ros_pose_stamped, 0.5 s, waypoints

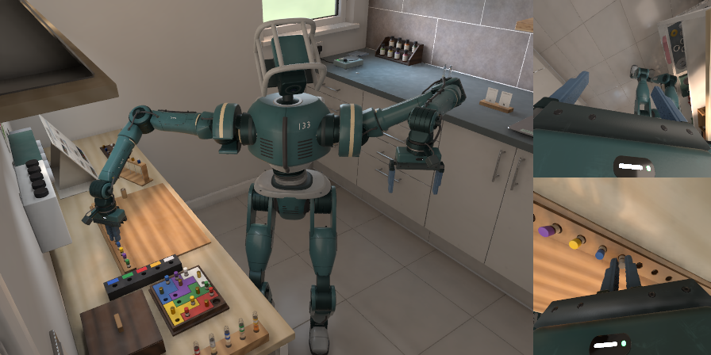R 264 -622 50, 0 0 -100, -18 -98 0, 12. L 345 380 355, 0 0 -100, 0 -100 0, 110. Base. Camera 1408 141 1013, -85 -14 -51, -14 99 -4
right_pose: {position: {x: 0.2636, y: -0.6222, z: 0.0502}, orientation: {x: -0.996, y: 0.091, z: 0.000, w: 0.001}}
right_gripper: {position: 0.0122}
left_pose: {position: {x: 0.3448, y: 0.3803, z: 0.3553}, orientation: {x: 1.000, y: 0.000, z: 0.000, w: 0.000}}
left_gripper: {position: 0.1100}
base: {forward: 0.0000, left: 0.0000, turn_left: 0.000}

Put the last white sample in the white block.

right_pose: {position: {x: 0.2640, y: -0.6212, z: 0.0766}, orientation: {x: -0.996, y: 0.091, z: 0.000, w: 0.001}}
right_gripper: {position: 0.0080}
